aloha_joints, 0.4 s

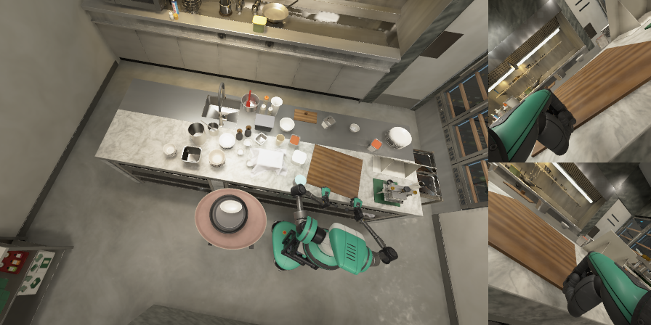R joints 55 59 -81 111 0 -45 82, 543 -178 51, 43 6 -90, 89 12 43, 0, tips 24 43 80, 18 46 124, 6 44 74, -10 40 66, -22 39 60. L joints 86 33 -119 112 8 -80 115, 507 82 50, 43 6 -90, -89 -11 -43, 0, tips 21 -44 80, 17 -47 124, 6 -44 74, -10 -40 66, -22 -38 59. Torso joints 378. Base. Camera -320 632 1925, 35 13 -93, 46 -88 5
[1.504, 0.576, -2.070, 1.963, 0.143, -1.391, 1.998, 0.00, 0.021, -0.044, 0.080, 0.017, -0.047, 0.124, 0.006, -0.044, 0.074, -0.010, -0.040, 0.066, -0.022, -0.038, 0.059, 0.959, 1.027, -1.413, 1.936, -0.004, -0.779, 1.430, 0.00, 0.024, 0.043, 0.080, 0.018, 0.046, 0.124, 0.006, 0.044, 0.074, -0.010, 0.040, 0.066, -0.022, 0.039, 0.060, 0.378, 0.000, 0.000, 0.000]

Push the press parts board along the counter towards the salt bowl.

[1.447, 0.543, -2.093, 1.885, 0.093, -1.362, 2.036, 0.00, 0.021, -0.044, 0.081, 0.017, -0.049, 0.125, 0.006, -0.044, 0.074, -0.010, -0.040, 0.066, -0.022, -0.038, 0.060, 0.904, 0.981, -1.411, 1.852, -0.085, -0.733, 1.473, 0.00, 0.024, 0.044, 0.080, 0.016, 0.049, 0.124, 0.006, 0.043, 0.074, -0.010, 0.040, 0.067, -0.022, 0.039, 0.060, 0.379, 0.000, 0.000, 0.000]
